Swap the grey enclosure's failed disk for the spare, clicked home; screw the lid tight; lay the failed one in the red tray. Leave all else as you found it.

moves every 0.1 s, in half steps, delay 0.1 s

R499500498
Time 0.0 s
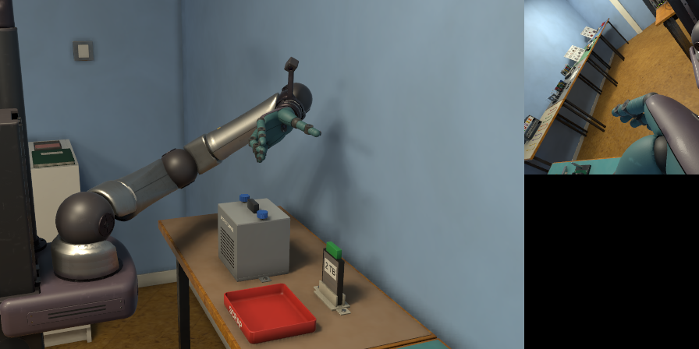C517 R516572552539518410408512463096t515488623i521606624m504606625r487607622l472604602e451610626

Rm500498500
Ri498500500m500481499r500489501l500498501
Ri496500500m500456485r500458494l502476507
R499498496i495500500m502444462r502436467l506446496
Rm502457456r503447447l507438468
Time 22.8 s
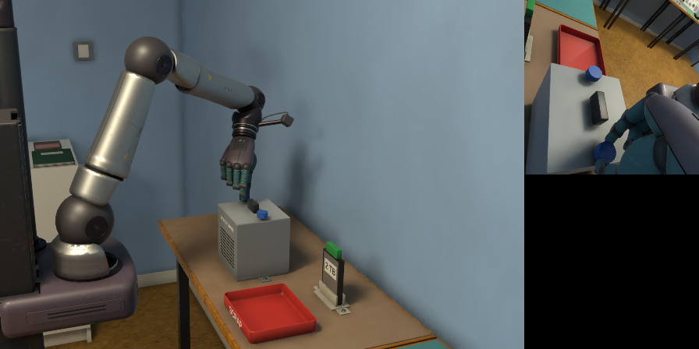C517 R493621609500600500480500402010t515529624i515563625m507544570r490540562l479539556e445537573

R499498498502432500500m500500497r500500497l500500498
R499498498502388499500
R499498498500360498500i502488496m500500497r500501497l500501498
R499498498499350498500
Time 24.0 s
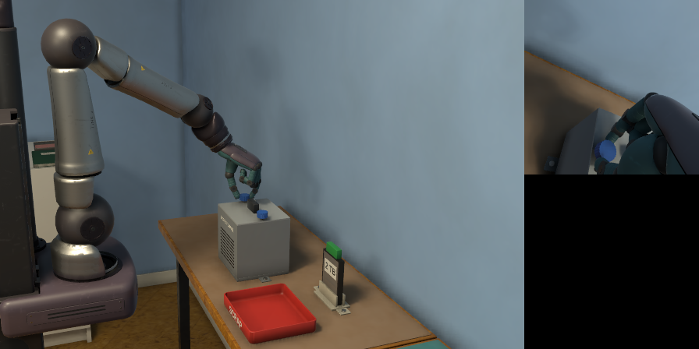C517 R493621609499600499599501516010t516530624i515565625m507545564r490542556l478541551e412528546

R499498496502430499500
R499498496502434500500
R501498496502436500500t499509497m500500499r500501499l500501500
R500498498502436500500
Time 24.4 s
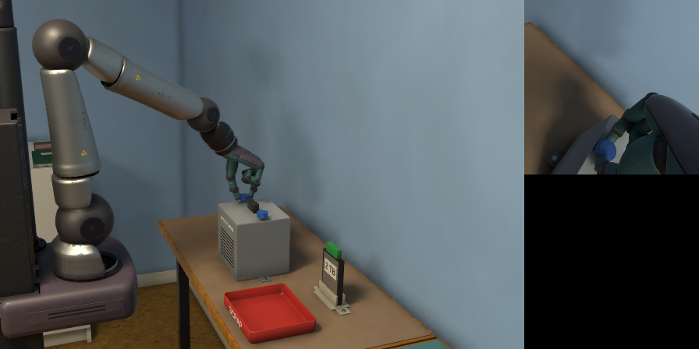C517 R493621609500600499583501556010t516530624i515565625m507545563r490542556l478541551e409528545

R500498498502434500500
R499498498502428500500
R500498498502422500500
R500498498502416500500
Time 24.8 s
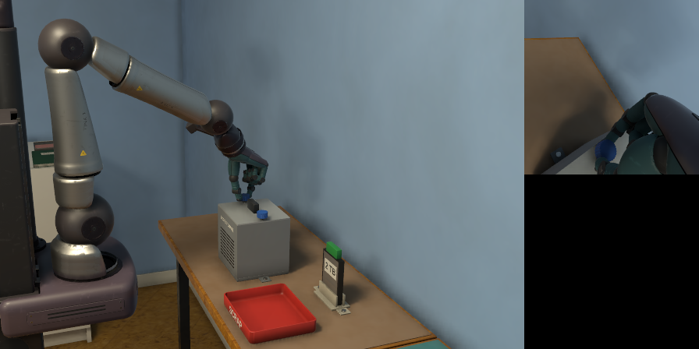C517 R493621609500600499554501584010t516530624i515565625m507545563r490543556l478542551e412528547

R500498498502400500500
R500498498502378500500
R500498498503360503500
R500498498503350503500
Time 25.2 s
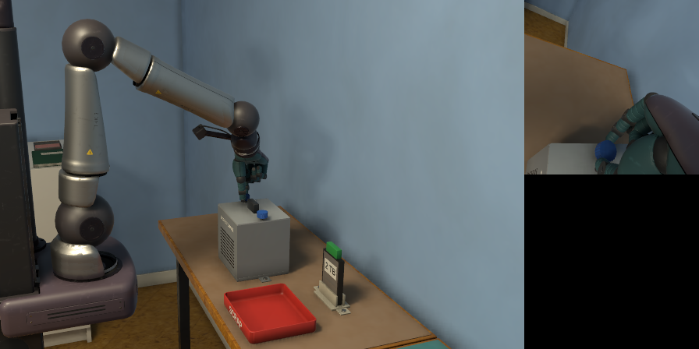C517 R493621609501600499494501600010t516530624i515564625m507545563r490543556l478542551e425529553

R500498498501346502500
R499498496501344502500
R499498496500344502500
R501498496499348504500t499510498i502488497
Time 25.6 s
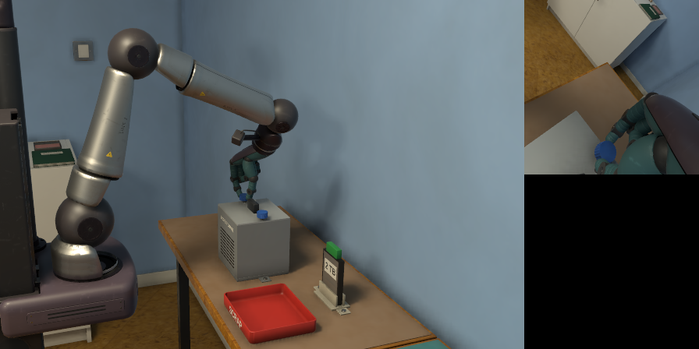C517 R493621609502600500420501559010t516529624i515564625m507545563r490543556l478542551e444534561

R501496496499416504500t500504499i501495499
R500494498500510502500t500499500i500501500
R499492498500594500500t500497500i500502500
R499492498500636500500t500496500i500503500
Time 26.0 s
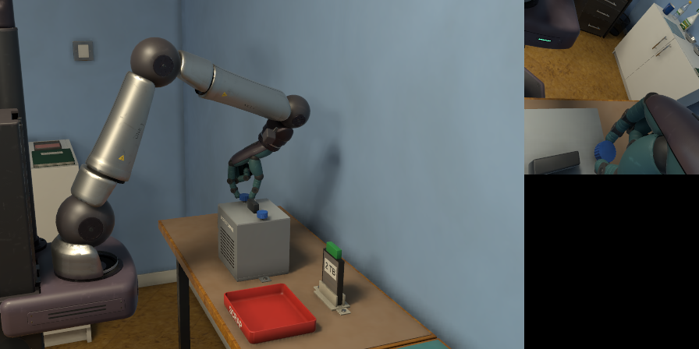C517 R493621609501600500407501536012t515528624i515565625m507545563r490543556l478542551e449537564

R499492498501650502500
R500492498502654500500t501499500
R501494496502656500500t500499500i500502500m500499505r500499502l500500502
R499496496502654500500m500498507r500498506l501498505
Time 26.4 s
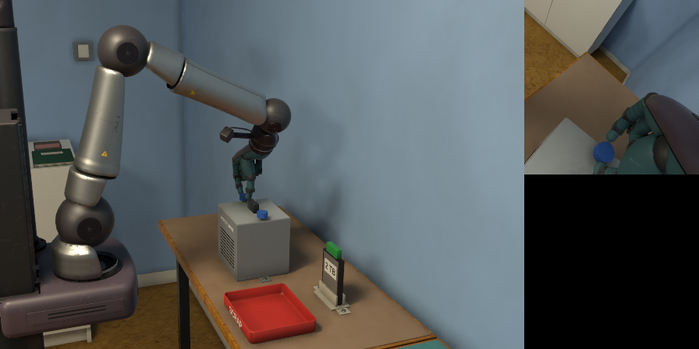C517 R493620609500600499475501597016t516525624i515568625m507545563r490542556l478542551e430530555

R499498498502638500500m500499509r500499505l501496505
R499498498502616499500i500501500r500499503l501498505
R499498498500598498500m500500502r500498503l500500503
R499498498500588498500m499500502r500498503l500500503
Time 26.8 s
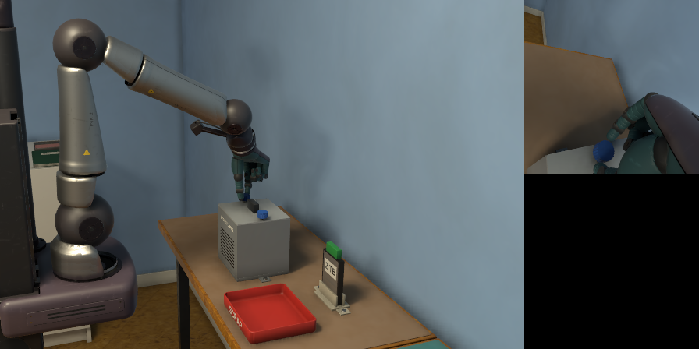C517 R493620608499600499538501592017t516524624i515570625m507543572r490541561l478539557e417528549

R500498500500580498500m499500502r500499503
R500498502502572499500
R500496500502568499500r500501502l501500501
R500498500502566499500
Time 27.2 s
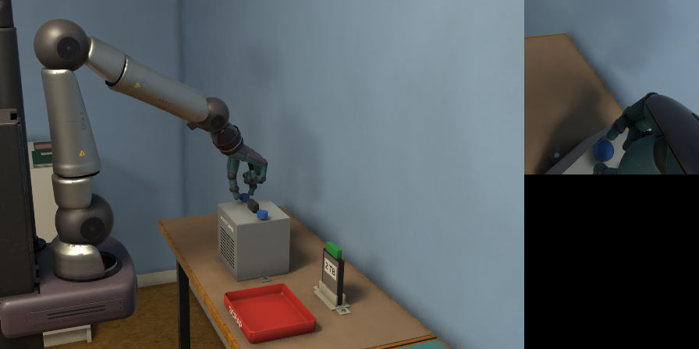C517 R493620608499600500575501567017t516524624i515570625m506543573r490539564l478539559e409528545

R500498498500568500500
R500498500500570500500
R500498498500574500500
R502498499500576498500
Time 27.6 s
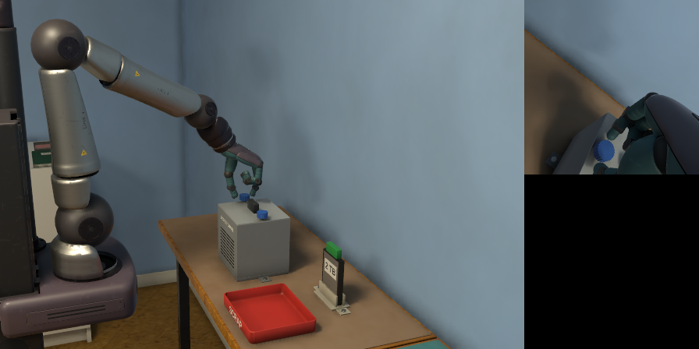C517 R493620609499600500594501534017t516524624i515570625m506543574r490540566l479539560e408528545

R503498497500586498500
R502498499500608498500
R502498499500628498500
R502498500500644498500
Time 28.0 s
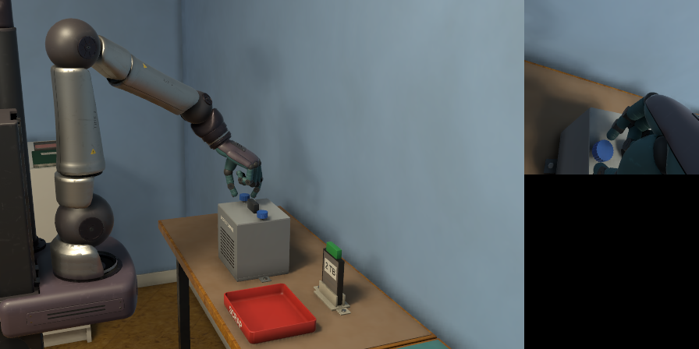C517 R493620608499600501599501483017t516524624i515570625m506543574r490540566l479539560e414528548

R500500498498650500500
R499504498498654500500
R499506498498656501500
R497508497500656502500
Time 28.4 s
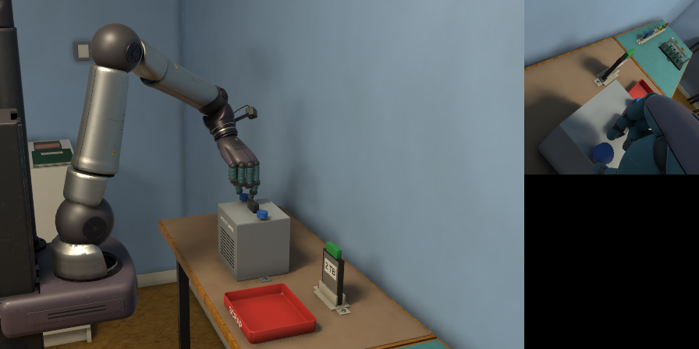C517 R494620609501600501544501410017t516524624i515570625m506543574r490540566l479539560e435532563

R497506497500640502500t500504501i500495500
R497504497500598502500
Ri500495500
R499500498500520502500i500499500
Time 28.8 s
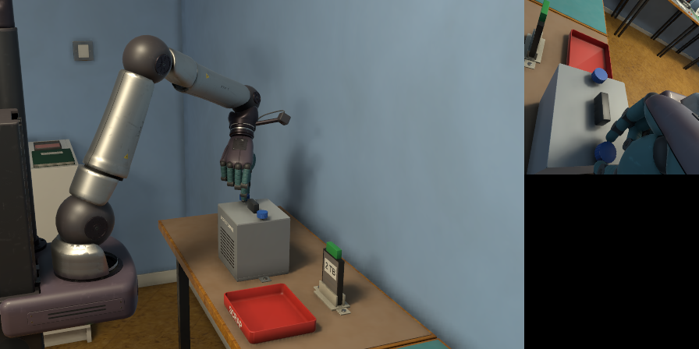C517 R493621609501600500482500402012t516527625i516566626m506543574r490540566l479539560e445537571

Rt500505499i500495499l500500499
Rt500510497i501491497m500500497r500500497l500500497
Rt500513496i501488496l501500497
Rt501512496m500500497r500500497
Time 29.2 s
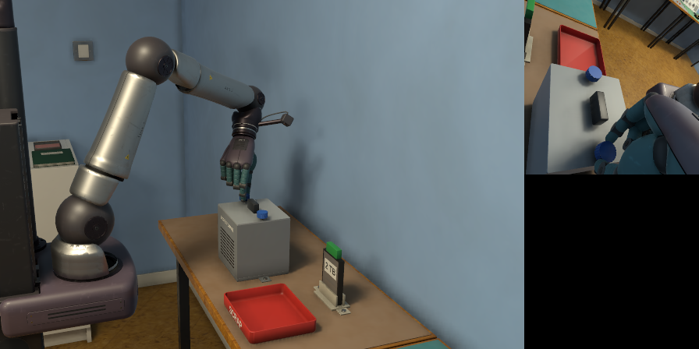C517 R493621609500600500480500402010t515529624i516564625m506543572r490540564l479539558e445538572

R499498498502498500500t501513497i502488497m500500497r500500497l501501497
R499498498502464500500m500500497
R499498498500418500500t501513497m500500497r500500497
R499498498500376500500m500500497r500501497l500500498
R499498498500356498500
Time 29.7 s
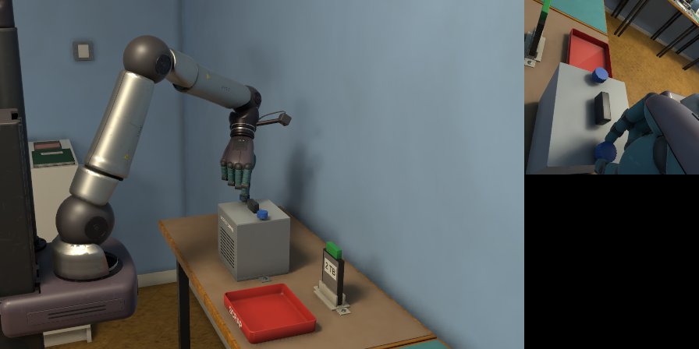C517 R494621609500600501505501400010t515529624i516564625m506543568r490540560l479540555e440535569

R499498498500348498500m500500497r500501497l500500498
R499498498500346498500t501511497i501490497m500500497l500501498
R497498497499348498500t501513496i501489496r500501498
R497498497499350498500m500501498
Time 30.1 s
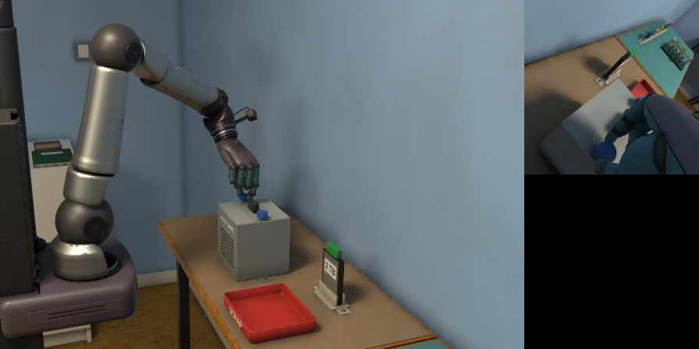C517 R494621609500600501571501430010t516529625i516564625m506543565r490541557l479540552e429530559

R497498497499366498500i501489497r499501499l500501499
R497498497500388498500r499502499
R499498498500408498500
R499498498502420499500t498511497i502486496m500501500
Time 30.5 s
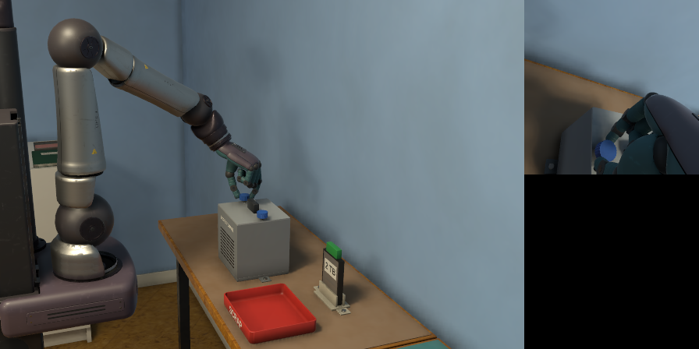C517 R493621609499600500600501500010t517530624i515565625m506544563r490542556l478542551e413528547

R501498496502426500500
R501498496502432500500
R501498496502436500500
R501498496502436500500
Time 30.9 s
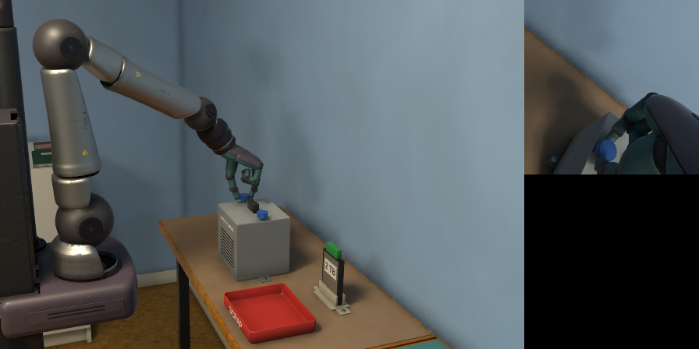C517 R493621609500600499590501543010t517531624i515565625m506545563r490543556l478542551e409528545

R501498496502436500500
R500498498502432500500
R500498498502426500500
R500498498502420500500
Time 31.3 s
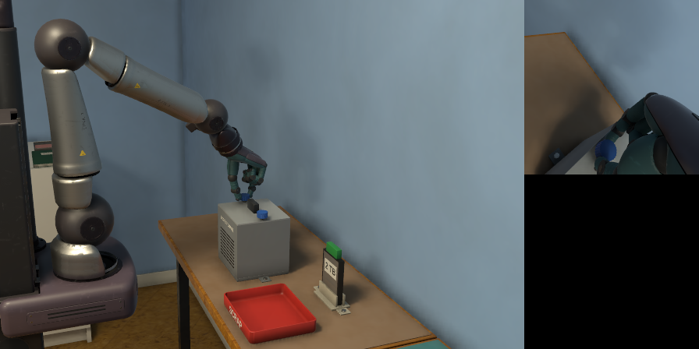C517 R493621609501600499565500576010t517531624i515565625m506545563r490543556l478542551e411528546

R500498498502414500500t497510497
R500498498501394502500
R500498498501372502500
R502498499501356502500
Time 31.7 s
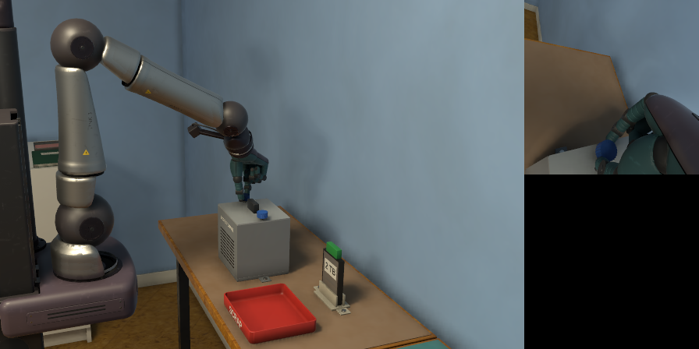C517 R493621608501600499527501596010t516531624i515565625m506545563r490543556l478542551e417528549

R502498499503348503500
R500498498501346504500
R500498498501344504500
R500498498499344504500
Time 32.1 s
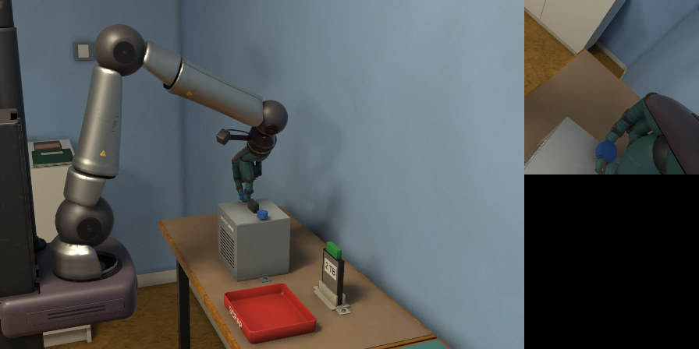C517 R493621608502600500438501579010t515530624i515565625m506545563r490543556l478542551e441533559

R500498498499362504500t500508498i502490497
R500496500499442504500t500503499i501497499
R500494500500536502500t500499500i500501500
R499490498501608502500t500497500i500503500
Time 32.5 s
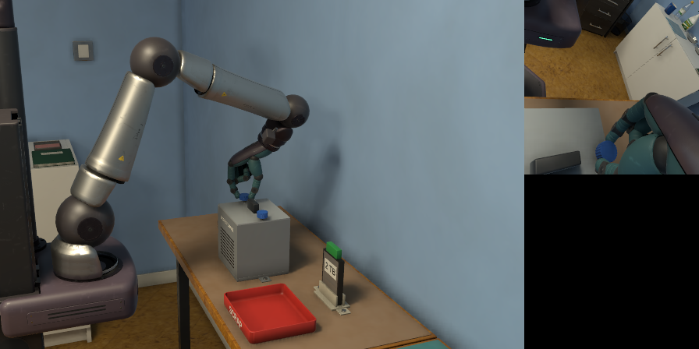C517 R493621609501600500404501527011t515529624i515565625m506545563r490543556l478542551e450537564

R499490498501642502500t500496500i500504500
R499490498501652502500t500497500i500503500
R500492500502654500500t500498500m500499502r500499501l500499501
R499494498502654500500t500499500m500499505r500499502l500500503
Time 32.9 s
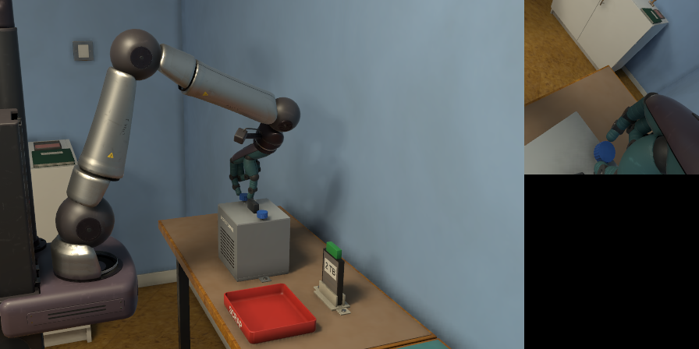C517 R493620609500600499450501587017t515525624i515569625m506545563r490543556l478542551e434530556

R499496498502652500500t500499500m500500506r500498506l500499504
R499498498502634500500t500499500m500500506r500499504l501497504
R499498498502612499500m500501504r501497504l501498505
R499498498502596499500m500500502r500499505l501500503
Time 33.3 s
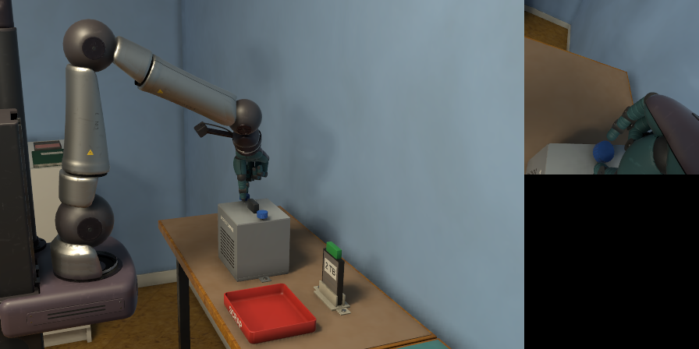C517 R493619608500600499522501598017t515525624i515569625m506545569r490541560l478540555e419528550

R498498500500586498500m500500502l500501503
R500496500500578498500m500500502l500500502
R500496502500572498500m500500502
R500498500502568499500m500500502r500500501
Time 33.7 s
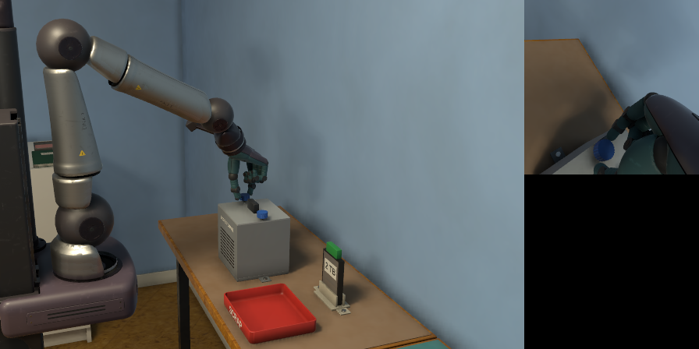C517 R493619608500600499571501571018t515524624i515569625m506544572r490540565l478540559e409528545

R500498500502568500500
R500498500502570500500l501500500
R502498499500574500500m500499501
R502498499500576498500
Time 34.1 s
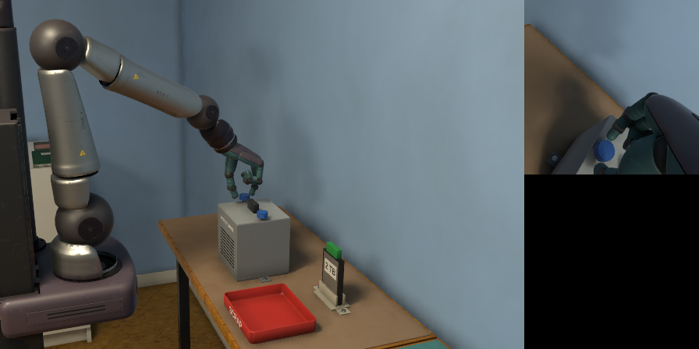C517 R493619609499600500592501539018t515524624i515569625m506544573r490540566l479539559e408528545

R503498497500580498500
R502496499500594498500
R502498499500614498500
R502498499500632498500
